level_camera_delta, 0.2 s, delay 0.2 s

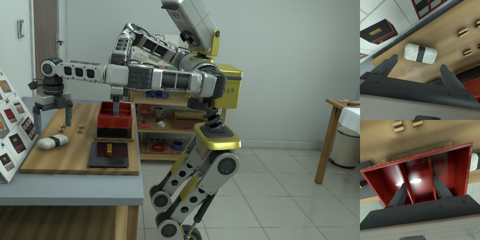R -215 440 1325, 0 100 0, -15 0 99, 65. L -396 445 1132, 0 100 0, 57 0 82, 110. Base. Camera 537, 3 32 95, 100 -10 0

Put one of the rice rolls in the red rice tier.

R500495500500500500511 L500500500 B500500500
